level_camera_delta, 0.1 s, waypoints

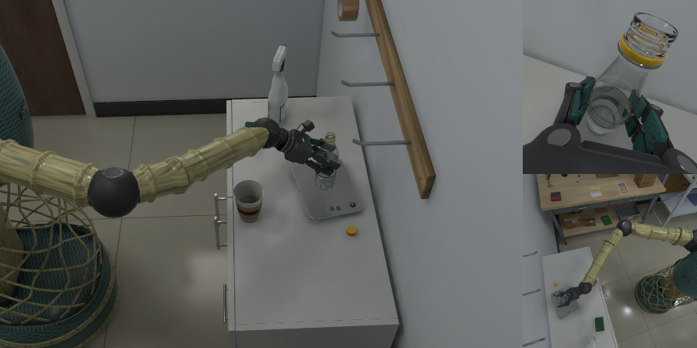R 199 1303 1191, 82 57 9, 11 -1 -99, 59. Camera 2291, 0 75 66, 100 0 0

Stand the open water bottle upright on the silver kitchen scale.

R499511500500500500498
